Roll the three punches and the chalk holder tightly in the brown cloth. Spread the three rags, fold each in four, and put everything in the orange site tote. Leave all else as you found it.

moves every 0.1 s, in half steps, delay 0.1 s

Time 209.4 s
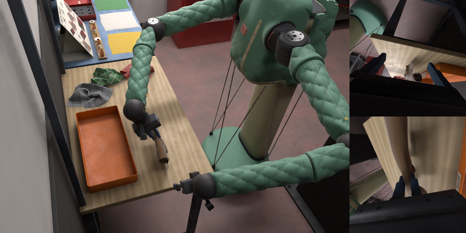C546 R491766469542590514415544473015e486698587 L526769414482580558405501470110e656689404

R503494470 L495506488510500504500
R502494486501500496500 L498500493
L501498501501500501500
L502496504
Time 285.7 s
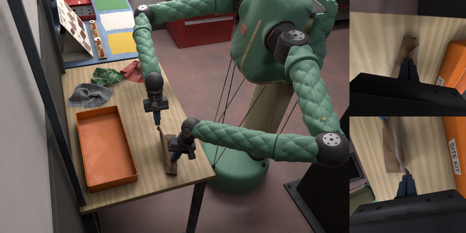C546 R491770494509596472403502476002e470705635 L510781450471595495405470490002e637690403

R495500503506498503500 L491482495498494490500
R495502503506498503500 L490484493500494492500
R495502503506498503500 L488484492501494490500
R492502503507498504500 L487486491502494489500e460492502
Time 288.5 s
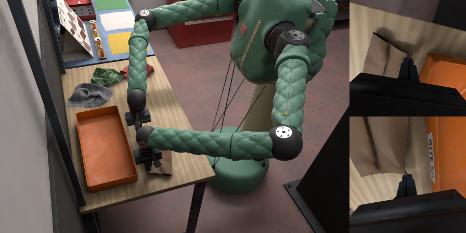C546 R468784491501600497405500470002e474702618 L482784439501600500405501470002e600690409

R479506500504500501500 L483504501
R477506501 L483504501
R480504501 L485504502e468506512
R480502501501500501500 L486504504e468504512
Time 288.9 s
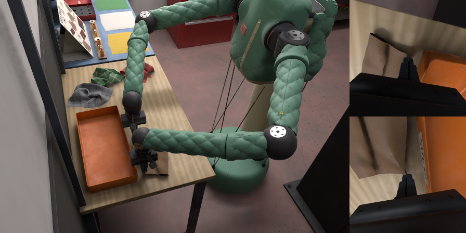C546 R463786491500600499405500470002e474703616 L478786439501600500405501470002e596692410

R485500502 L489500503
R490498502 L495500503
R495498503 L497498503
hold
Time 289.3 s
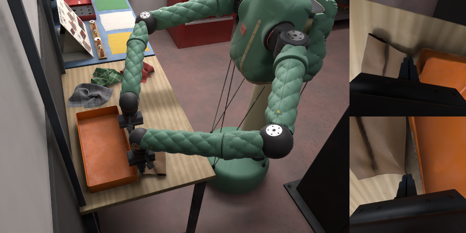C546 R460787491500600500405500470002e475703615 L476787439501600500405501470002e594691411

hold
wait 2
R503494503 L503494503
R504490501 L504490501
R506486503500502500500 L506486500500502500500
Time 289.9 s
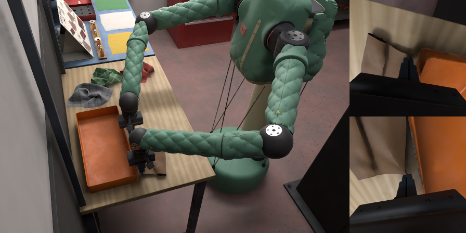C546 R460787491500600500405500470002e475703615 L476787439501600500405500470002e593691411

R507482504500504500500 L507484501
R507480504 L509482502500504500500
R510478504499504501500 L510480501
R511478502 L511480499500504500500
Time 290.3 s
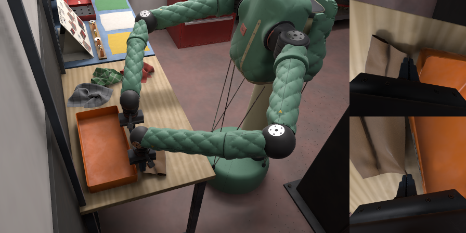C546 R461784491500600500404500472002e474702615 L477784439500600500404500472002e595690411

R511478502500504500500 L510480501
R513478504 L510480501499504501500
R512480505500504500500 L510482501499504501500
R512480505500504500500 L510482501500504500500
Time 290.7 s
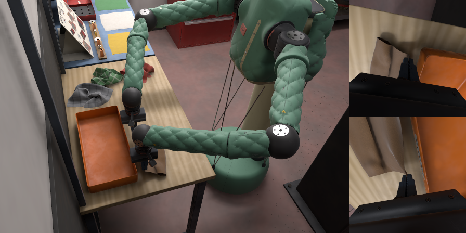C546 R463780491500600500403500474002e474700616 L479781439500600500403500475002e598689410

R513480504 L509482502
R513480504500502500500 L511482502
R513480504 L513482504
R514480505 L513482504
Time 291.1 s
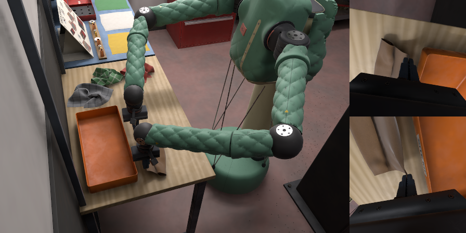C546 R466777491500600500403500476002e473698617 L481778439500600500403500476002e600688409

R514482505 L513484504
R516482506 L513484504
R516482506 L513486504
R516482506 L513486504
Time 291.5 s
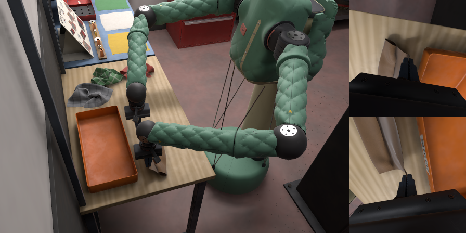C546 R469773492500600500403500476002e473697617 L483776439500600500403500476002e602688408

R516484506 L514486502
R516482506 L514484502
R516482506 L514484505
R516482506 L514484505e493496502
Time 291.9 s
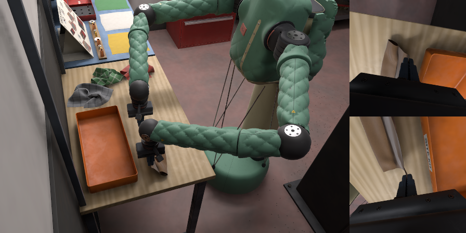C546 R472771492500600500403500476002e473695618 L486773439500600500403500476002e605687407

R514482505 L514484505
R514482505 L513484504
R516482506 L514484505
R516482506 L514484505
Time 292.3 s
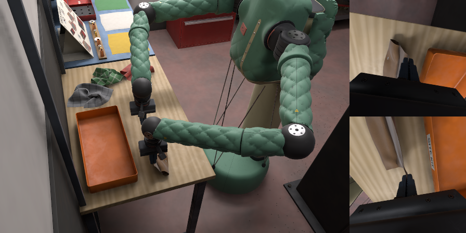C546 R475768493500600500403500476002e472693619 L489771440500600500403500476002e608685407

R516482506 L514484505
R516482506 L513484504
R516482506 L513484504
R516482506 L514484505
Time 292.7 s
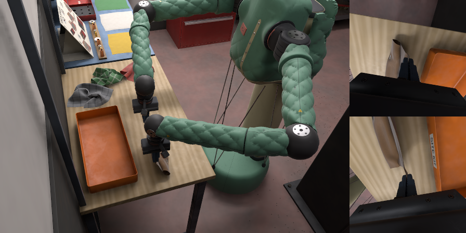C546 R478765494500600500403500476002e472692620 L491768440500600500403500476002e610685406

R516482506 L514482505
R514480505 L514482505
R516480506 L514482505
R516480506 L514482505
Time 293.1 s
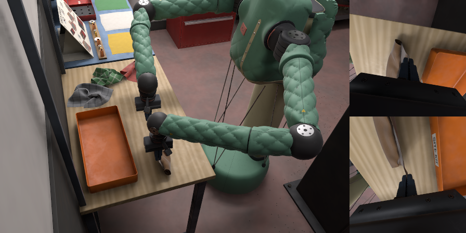C546 R481762494500600500403500476002e472690620 L494766441500600500403500476002e613684406

R516482506 L514482505
R514482505 L514482505
R516484506 L514482505
R515484508 L514482505
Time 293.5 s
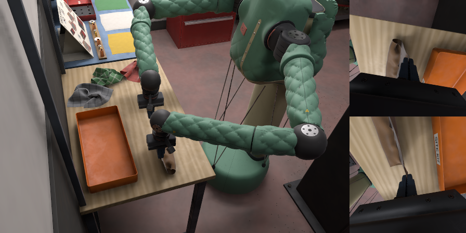C546 R484759495500600500403500476002e472688621 L497763442500600500403500476002e616683405

R513484506 L513484504
R509486505 L510488504
R507492504 L507492504
R504494504
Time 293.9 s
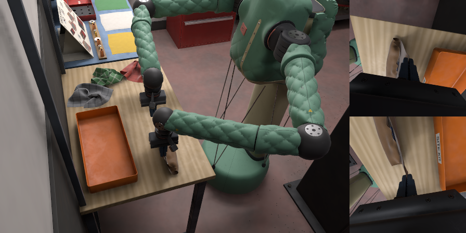C546 R486756495500600500403500476002e471687621 L499760442500600500403500476002e618683405

hold
hold
hold
hold
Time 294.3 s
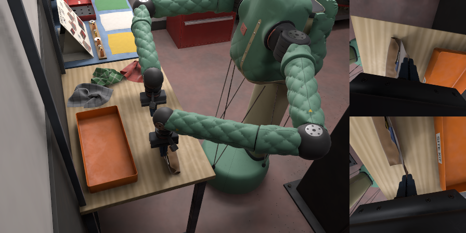C546 R486756496500600500403500476002e471687621 L499760442500600500403500476002e618683405

hold
hold
hold
hold
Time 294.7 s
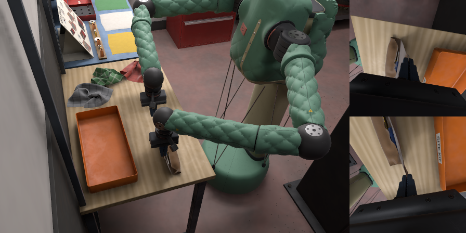C546 R486756496500600500403500476002e471687621 L499760442500600500403500476002e618683405

hold
hold
R499498501 L499496501
R494498500 L497496500
R487500499 L491498498
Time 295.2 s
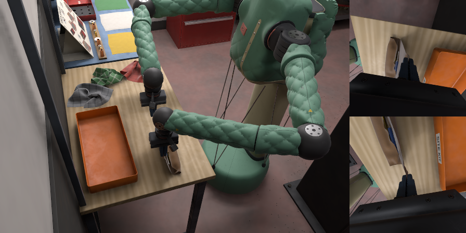C546 R486756495500600500403500476002e471687621 L499760442500600500403500476002e618683405

R483500498 L487500496499502501500
R481502497 L484502497e470500503
R480504495 L484502497e469500507
R479504497 L481502497e466500507
